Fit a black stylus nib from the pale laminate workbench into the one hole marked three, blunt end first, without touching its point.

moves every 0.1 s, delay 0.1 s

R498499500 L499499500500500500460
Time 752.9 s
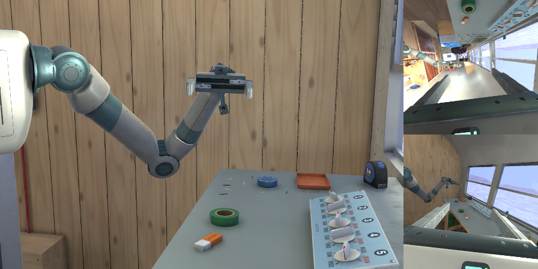C511 R433523378575507566566498425128e336565387 L509524501495507400600505495128e466585592

L504504505501501499460
L512511512504504498460
L522523520507507497460
R499499501 L530534527510510496460
L534543531512512495462
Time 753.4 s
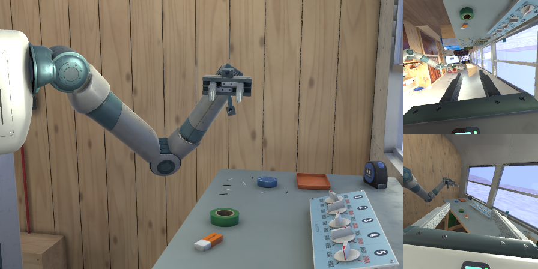C511 R432522378575507566566499425128e336565387 L514528505490512401599503490043e467584593

L536548533513513495500
L535551533514513495500
L534553532514513495500e522463515
L533555531514514494500e522456519
L532556530514514494500e524449521
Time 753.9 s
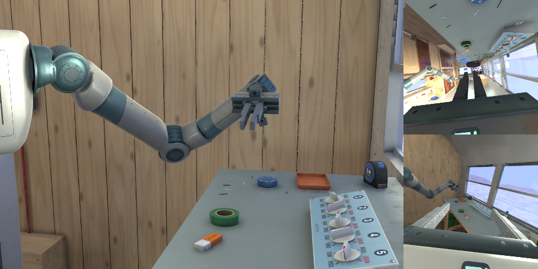C511 R433523378575507566566499425128e336565387 L528549518474529408596500473014e474574597

L528551527512511495500e522453516
L522542521508507497500e517461513
L514528515505504498500e510473508
hold
hold
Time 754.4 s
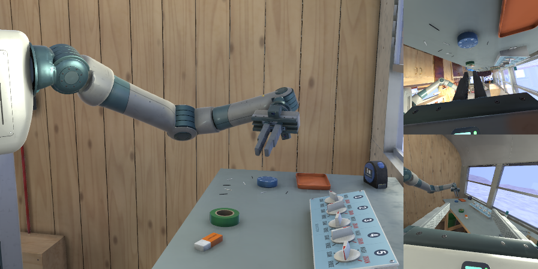C511 R433522378575507566566499425128e336565387 L538566527464541416592500460014e482557603

L500501501
hold
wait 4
L498497500
hold
hold
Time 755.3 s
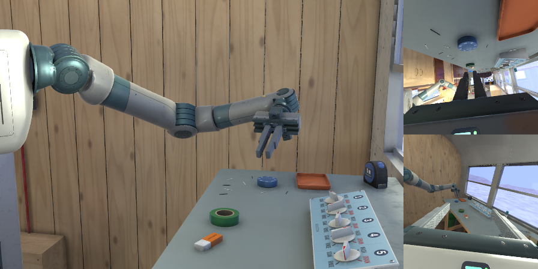C511 R433523378575507566566499425128e336565387 L539567527464542417592500460014e482556604

hold
hold
L508502494
L517506487
L527513480
L532521476500499500500
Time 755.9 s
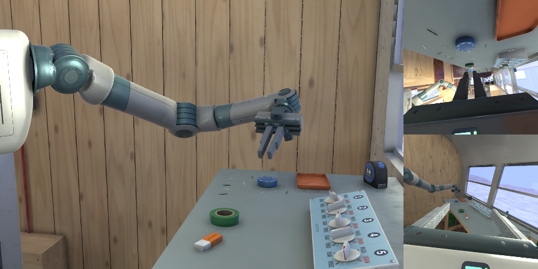C511 R432522378575507566566499425128e336565387 L541568526464542417592500460014e484555602

L530531478
L524537483
L515537489
L508532494501499499500
L503523498
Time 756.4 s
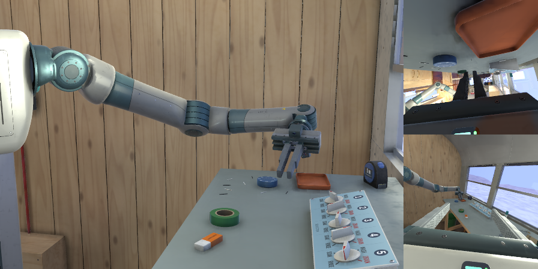C511 R433523378575507566566499425128e336565387 L552580518463541417592500460014e493553592

L501515499501499499500
L499508500
hold
hold
hold
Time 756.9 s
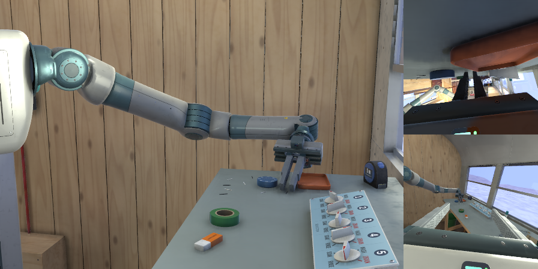C511 R432523378575507566566499425128e336565387 L553587517464542417592500461014e493554589

L499501500
L499502500
L499502500
hold
hold
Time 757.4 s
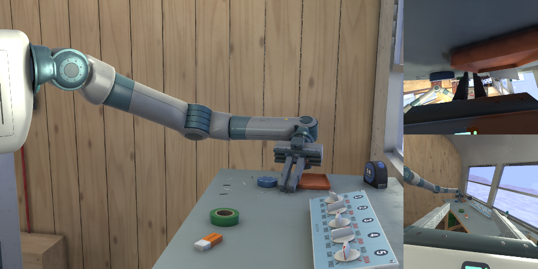C511 R432522378575507566566499425128e336565387 L553587517465542417592500461014e493555589

hold
L499499501500500500497
hold
L499499500500500499497
hold
L499499500500500499497
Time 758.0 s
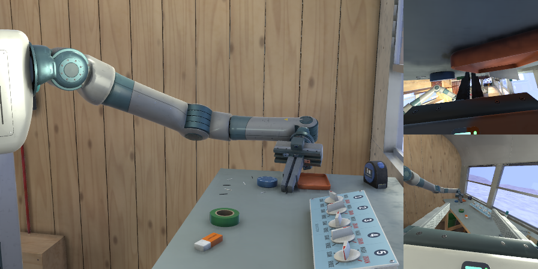C511 R433523378575507566566499425128e336565387 L553587517464542417592500461006e493555589

hold
hold
hold
L498495500
L498491500
L497484501501501494500
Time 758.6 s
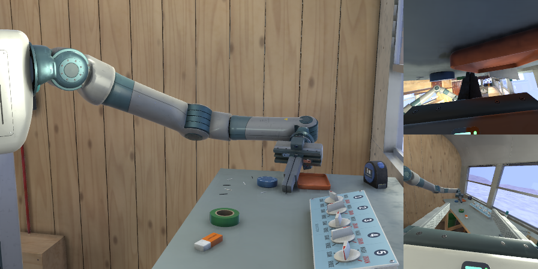C511 R433523378575507566566499425128e336565387 L553587517464542417592500461001e493555589

L496479502503502487500
L493477504505505477500
L491478505507508468500
L489480506509511463500
L488483508510513461500
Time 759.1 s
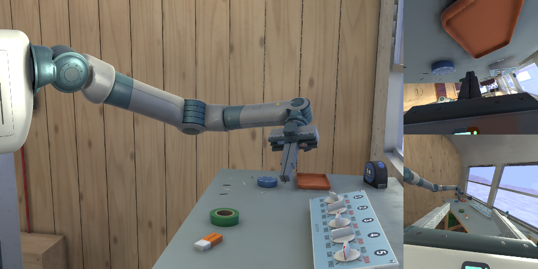C511 R432522378575507566566499425128e336565387 L551580518473555421587479455001e490552597

L488486509512515461500
L488489510513516461500
L488491511515518463500
L488494512517520464500
L488496512519521466500
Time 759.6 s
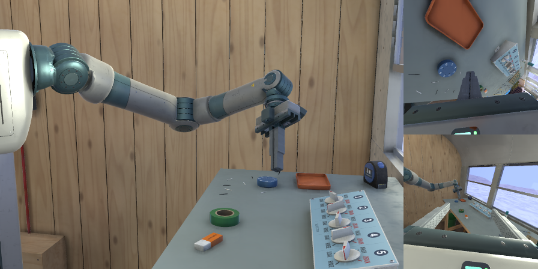C511 R433523378575507566566499425128e336565387 L547576522494578437555450433001e483551606

L488498513520522468500
L489500513522523470500
L489502513524524472500
L491504513525524473500
L491506513526525475500
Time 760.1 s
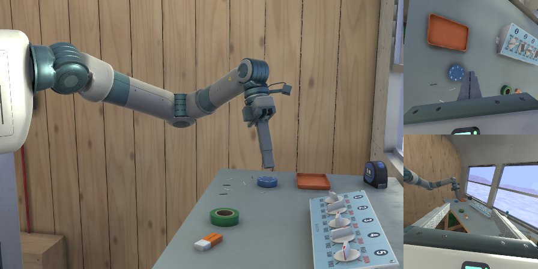C511 R433522378575507566566499425128e336565387 L543576527515591462509460409001e480548610

L492508513528525477500
L492510512528524480500
L494513509521518486500
L495514506
L497510503506504497500
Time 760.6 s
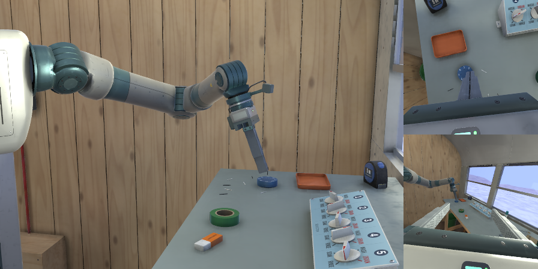C511 R432523378575507566566499425128e336565387 L540580531533593487473497404001e481542613

L498505502
hold
L498500500500500500500
hold
hold
hold
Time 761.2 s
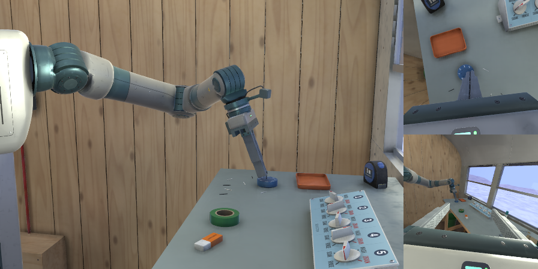C511 R433522378575507566566499425128e336565387 L540583532534593490470500404001e481541613

L500500501
L500501501
L500501501
L500501500
hold
L499500500
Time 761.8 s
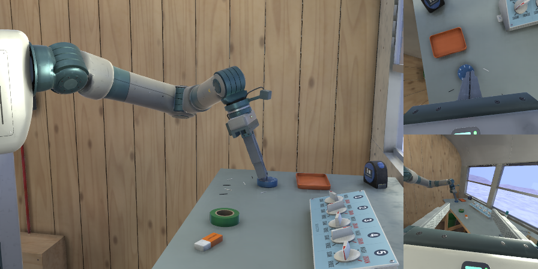C511 R433523378575507566566499425128e336565387 L540584532534593490471500404001e481542613

L499500500
hold
L499500501
hold
hold
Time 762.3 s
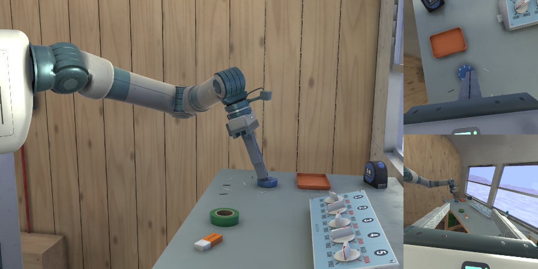C511 R433522378575507566566499425128e336565387 L540584532534593490471500404001e481542613

L499499500
hold
hold
L499500500
L499501500500500500513
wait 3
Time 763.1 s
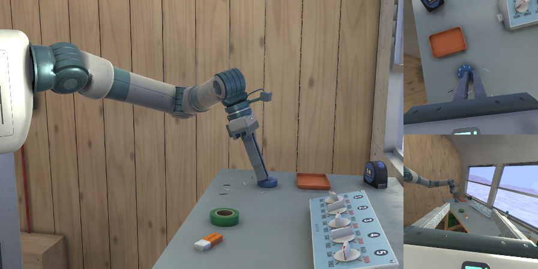C511 R433523378575507566566499425128e336565387 L540585532534593489471500404014e481542613

L498498501
L497493501
L496486502
L493474502
L491464502
L489456503
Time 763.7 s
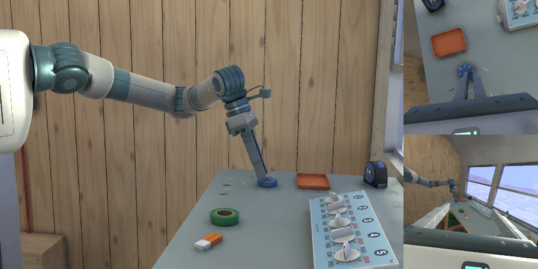C511 R433523378575507566566499425128e336565387 L540581532534593489471500404014e481542613

L489453503
L490458503
L492467503
L494479502
hold
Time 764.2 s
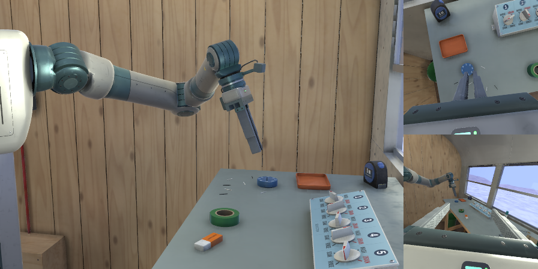C511 R432523378575507566566499425128e336565387 L536565533534593489471500404014e484539611

hold
hold
hold
hold
hold
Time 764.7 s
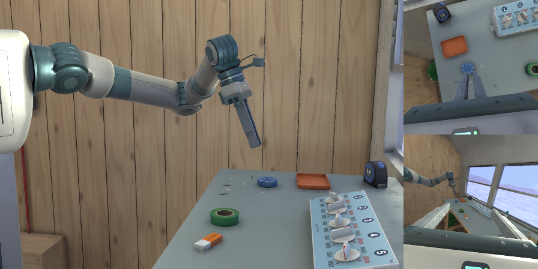C511 R433523378575507566566499425128e336565387 L535563533534593489471500404014e484538611

hold
hold
hold
hold
hold
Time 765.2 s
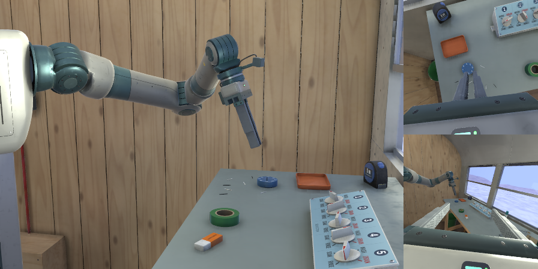C511 R433523378575507566566499425128e336565387 L535563533534593490471500404014e484538611

done
